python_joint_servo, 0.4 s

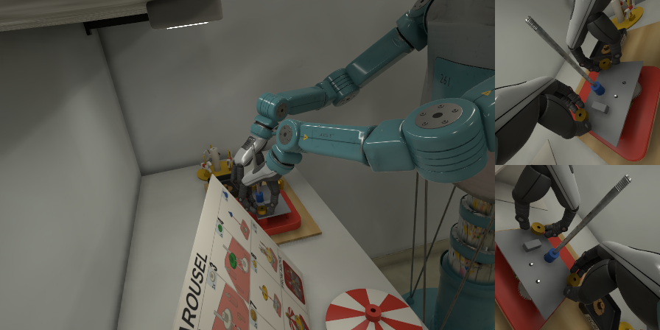R joints 52 23 -49 78 38 -62 14, 597 -136 880, -1 -1 -100, 91 41 -2, 28, tips 15 25 124, 24 67 125, 7 69 126. L joints 73 10 -87 69 44 -53 45, 583 -12 881, -1 0 -100, -91 41 1, 27, tips 16 -26 125, 24 -68 125, 6 -68 125. Torso joints 346. Base. Camera 624 678 1338, -3 -90 -44, -99 9 -13
right.servo_j([0.900, 0.402, -0.847, 1.357, 0.659, -1.090, 0.246])
right.gripper.move(0.028)
right.move_thumb(0.015, 0.025, 0.124)
right.move_index(0.024, 0.067, 0.125)
right.move_middle(0.007, 0.069, 0.126)
left.servo_j([1.268, 0.181, -1.511, 1.203, 0.766, -0.921, 0.792])
left.gripper.move(0.027)
left.move_thumb(0.016, -0.026, 0.125)
left.move_index(0.024, -0.068, 0.125)
left.move_middle(0.006, -0.068, 0.125)
torso.move(0.346)
base.move(0.000, 0.000, 0.000)

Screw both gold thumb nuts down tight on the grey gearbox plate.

right.servo_j([1.061, 0.344, -0.858, 0.942, 1.320, -1.128, -0.873])
right.gripper.move(0.030)
right.move_index(0.024, 0.069, 0.125)
right.move_middle(0.007, 0.070, 0.126)
left.servo_j([1.235, -0.035, -1.474, 1.045, 0.493, -1.369, 1.508])
left.gripper.move(0.030)
left.move_thumb(0.016, -0.024, 0.125)
left.move_index(0.024, -0.069, 0.125)
left.move_middle(0.006, -0.069, 0.125)
torso.move(0.347)
